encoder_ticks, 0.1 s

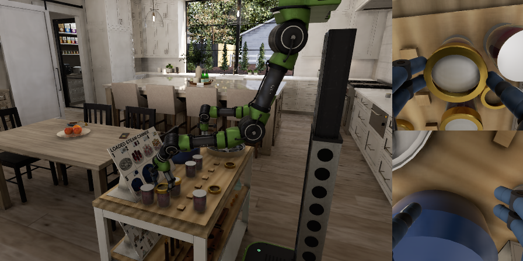R joints -7 15 73 -38 -76 -104, 581 -220 938, -1 1 -100, -46 89 2, 84, tips 0 -51 145, 12 50 147, -12 50 147. L joints 21 12 73 25 -53 139, 568 369 913, -2 0 -100, 98 -19 -2, 64, tips 0 40 145, 12 -42 147, -12 -42 146. Torso joints 828. Base. Camera 16 1293 1516, 36 -88 -29, -92 -38 0
1965,2215,2876,1620,1187,860,84,0,-51,145,12,50,147,-12,50,147,2286,2182,2874,2330,1448,3625,64,0,40,145,12,-42,147,-12,-42,146,828,0,0,2048

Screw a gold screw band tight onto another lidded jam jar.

1965,2215,2877,1619,1186,860,84,0,-52,146,12,50,147,-12,50,147,2287,2187,2842,2340,1473,3608,49,0,10,137,12,-14,142,-12,-17,143,828,0,0,2048
